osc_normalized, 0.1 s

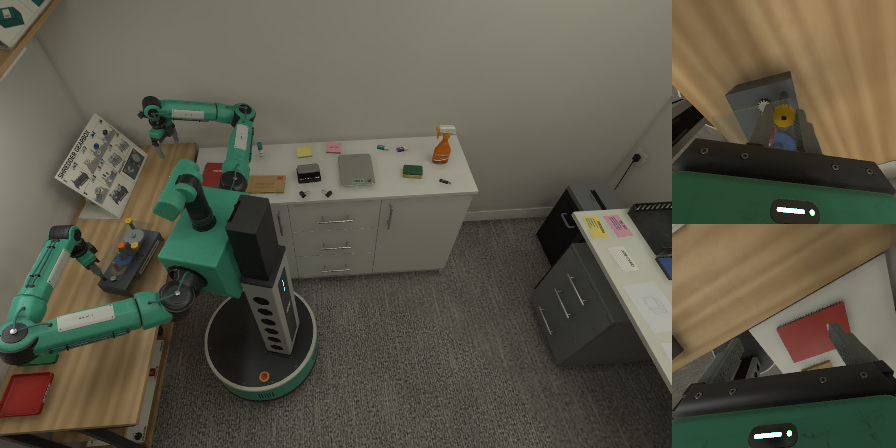R 457 -463 214, 1 0 -100, -8 -100 0, 110. L 482 144 141, 0 1 -100, 91 -41 0, 27. Base. Camera -552 720 1406, 13 -60 -79, -98 -20 0

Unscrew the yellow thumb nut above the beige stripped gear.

[0.000, 0.000, 0.000, 0.000, 0.000, 0.000, -1.00, 0.000, 0.000, 0.000, 0.000, 0.000, 0.005, 0.24, 0.000, 0.000, 0.000]
